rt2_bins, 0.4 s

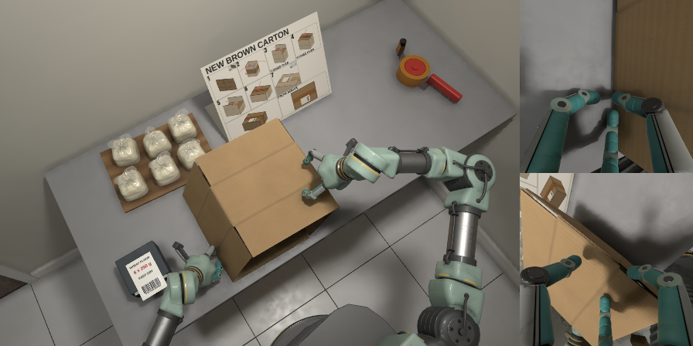R 514 -279 204, 42 13 -90, -90 18 -39, 75, tips 0 -49 147, 26 28 144, -44 22 146. L 563 73 20, 24 -45 -86, 36 -78 51, 25, tips 0 18 147, 16 -9 146, -24 -2 147. Base. Camera 273 124 1252, 31 -26 -92, -65 -76 0

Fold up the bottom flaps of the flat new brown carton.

0 132 167 141 119 116 143 119 128 128 128 136 128 131 128 129 128 129 132 129 113 141 121 190 128 129 128 128 128 128 131 126 128 128 128 128
